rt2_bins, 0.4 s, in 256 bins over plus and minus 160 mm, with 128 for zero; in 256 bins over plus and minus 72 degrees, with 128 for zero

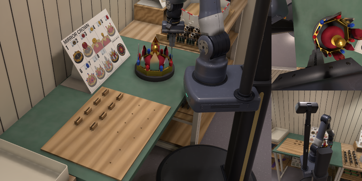R 206 -268 170, 0 0 -100, 99 -11 0, 4. Base. Camera 455 1448 1119, -3 -81 -59, -100 4 -1

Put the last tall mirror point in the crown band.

0 128 129 112 128 128 128 255 128 128 128
